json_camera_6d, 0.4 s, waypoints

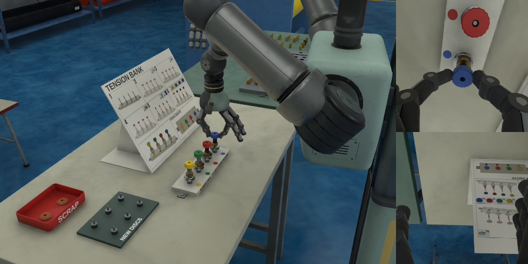R 21 -335 1509, 1 89 46, -30 44 -84, 126, tips 0 -75 145, 23 74 147, 0 74 147, -23 74 147. L 54 2 1333, 4 89 45, -95 -11 29, 21, tips 0 21 146, 23 -87 140, 0 -18 146, -23 -87 140. Base. Camera 701, -1 -89 -46
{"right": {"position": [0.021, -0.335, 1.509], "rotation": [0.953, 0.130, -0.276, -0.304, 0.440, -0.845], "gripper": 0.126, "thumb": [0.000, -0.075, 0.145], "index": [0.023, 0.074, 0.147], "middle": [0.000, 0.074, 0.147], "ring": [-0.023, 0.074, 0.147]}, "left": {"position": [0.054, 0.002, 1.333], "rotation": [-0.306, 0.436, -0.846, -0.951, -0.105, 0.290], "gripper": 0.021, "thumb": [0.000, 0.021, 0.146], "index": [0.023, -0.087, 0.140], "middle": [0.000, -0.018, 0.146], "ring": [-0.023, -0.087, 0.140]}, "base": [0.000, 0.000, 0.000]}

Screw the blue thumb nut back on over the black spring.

{"right": {"position": [0.021, -0.335, 1.509], "rotation": [0.953, 0.131, -0.275, -0.304, 0.440, -0.845], "gripper": 0.126, "thumb": [0.000, -0.075, 0.145], "index": [0.023, 0.074, 0.147], "middle": [0.000, 0.074, 0.147], "ring": [-0.023, 0.074, 0.147]}, "left": {"position": [0.055, 0.002, 1.334], "rotation": [-0.951, 0.144, -0.273, -0.309, -0.404, 0.861], "gripper": 0.007, "thumb": [0.000, 0.014, 0.144], "index": [0.023, -0.087, 0.140], "middle": [0.000, -0.012, 0.145], "ring": [-0.023, -0.087, 0.140]}, "base": [0.000, -0.001, -0.001]}
